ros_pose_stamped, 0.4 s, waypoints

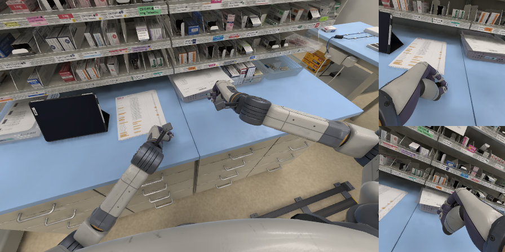R 579 -163 951, 48 34 -81, 87 -4 50, 0, tips 21 44 80, 17 46 124, 6 43 75, -10 41 66, -22 39 60. L 499 19 835, 38 -57 -73, -83 -56 0, 0, tips 15 -40 123, 19 -54 124, 7 -45 62, -10 -42 56, -22 -42 51. Camera 124 -11 1364, 61 -9 -79, -14 -99 0
right_pose: {position: {x: 0.5791, y: -0.1628, z: 0.9510}, orientation: {x: 0.655, y: 0.689, z: 0.304, w: 0.060}}
right_gripper: {position: 0.0000}
right_thumb: {thumb_x: 0.0209, thumb_y: 0.0442, thumb_z: 0.0801}
right_index: {index_x: 0.0174, index_y: 0.0464, index_z: 0.1241}
right_middle: {middle_x: 0.0060, middle_y: 0.0432, middle_z: 0.0745}
right_ring: {ring_x: -0.0095, ring_y: 0.0406, ring_z: 0.0662}
right_little: {little_x: -0.0223, little_y: 0.0385, little_z: 0.0599}
left_pose: {position: {x: 0.4988, y: 0.0189, z: 0.8348}, orientation: {x: 0.821, y: -0.439, z: 0.323, w: 0.172}}
left_gripper: {position: 0.0000}
left_thumb: {thumb_x: 0.0154, thumb_y: -0.0398, thumb_z: 0.1230}
left_index: {index_x: 0.0185, index_y: -0.0544, index_z: 0.1240}
left_middle: {middle_x: 0.0069, middle_y: -0.0448, middle_z: 0.0624}
left_ring: {ring_x: -0.0105, ring_y: -0.0425, ring_z: 0.0562}
left_little: {little_x: -0.0219, little_y: -0.0418, little_z: 0.0512}

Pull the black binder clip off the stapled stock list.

right_pose: {position: {x: 0.5794, y: -0.1627, z: 0.9510}, orientation: {x: 0.655, y: 0.689, z: 0.303, w: 0.060}}
right_thumb: {thumb_x: 0.0214, thumb_y: 0.0439, thumb_z: 0.0806}
right_index: {index_x: 0.0170, index_y: 0.0474, index_z: 0.1247}
right_middle: {middle_x: 0.0063, middle_y: 0.0438, middle_z: 0.0749}
right_ring: {ring_x: -0.0100, ring_y: 0.0403, ring_z: 0.0667}
right_little: {little_x: -0.0219, little_y: 0.0386, little_z: 0.0604}
left_pose: {position: {x: 0.4883, y: 0.0180, z: 0.8164}, orientation: {x: 0.821, y: -0.440, z: 0.321, w: 0.172}}
left_thumb: {thumb_x: 0.0185, thumb_y: -0.0447, thumb_z: 0.1220}
left_index: {index_x: 0.0171, index_y: -0.0505, index_z: 0.1230}
left_middle: {middle_x: 0.0068, middle_y: -0.0448, middle_z: 0.0632}
left_ring: {ring_x: -0.0107, ring_y: -0.0428, ring_z: 0.0560}
left_little: {little_x: -0.0215, little_y: -0.0417, little_z: 0.0511}
